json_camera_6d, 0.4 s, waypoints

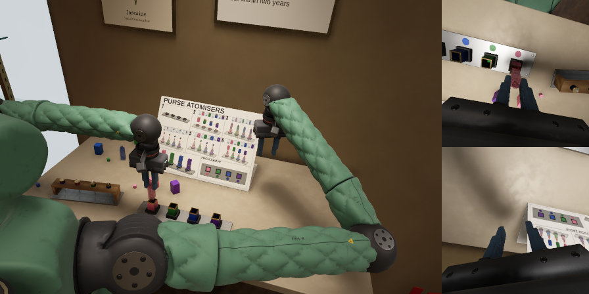R 164 17 1104, -6 84 55, -99 4 -17, 40. L -228 122 1007, -6 84 55, -96 -19 19, 18. Base. Camera 1638, 6 -84 -54
{"right": {"position": [0.164, 0.017, 1.104], "rotation": [0.159, 0.549, -0.821, -0.985, 0.035, -0.168], "gripper": 0.040}, "left": {"position": [-0.228, 0.122, 1.007], "rotation": [-0.260, 0.515, -0.817, -0.964, -0.190, 0.188], "gripper": 0.018}, "base": [0.000, 0.000, 0.000]}

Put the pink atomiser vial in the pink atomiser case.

{"right": {"position": [0.164, 0.018, 1.104], "rotation": [0.159, 0.549, -0.821, -0.985, 0.035, -0.168], "gripper": 0.040}, "left": {"position": [-0.229, 0.128, 1.011], "rotation": [-0.259, 0.515, -0.817, -0.964, -0.189, 0.187], "gripper": 0.008}, "base": [0.000, 0.000, 0.000]}
